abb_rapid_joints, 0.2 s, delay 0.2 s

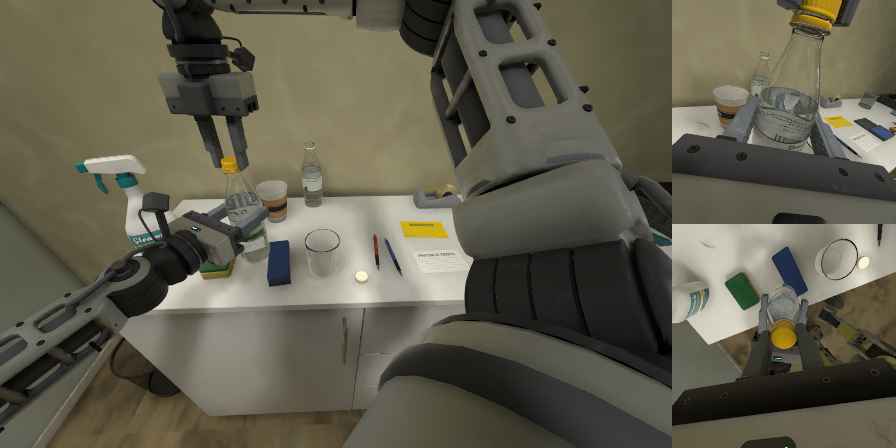R joints 136 34 -125 82 -54 91 91, 479 -218 294, 1 0 -100, -81 -58 0, 30. L joints 67 8 -83 82 -29 2 -84, 483 -229 192, 26 -97 0, -97 -26 0, 60. Torso joints 408. Camera 99 -64 445, 54 -58 -61, -73 -68 0
T_ROB_R: MoveAbsJ [135.6,34.2,-124.8,81.8,-53.6,90.6,90.7], vmax, fine, tool0;
T_ROB_R: g_MoveTo 30.3;
T_ROB_L: MoveAbsJ [67.4,7.5,-83.3,81.7,-28.6,2.0,-84.3], vmax, fine, tool0;
T_ROB_L: g_MoveTo 59.6;
Set_torso [408.2];

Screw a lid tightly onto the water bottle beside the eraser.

T_ROB_R: MoveAbsJ [135.8,34.0,-125.6,82.1,-53.3,90.1,118.3], vmax, fine, tool0;
T_ROB_R: g_MoveTo 20.5;
T_ROB_L: MoveAbsJ [67.8,7.6,-83.4,82.0,-28.4,1.7,-84.1], vmax, fine, tool0;
T_ROB_L: g_MoveTo 50.0;
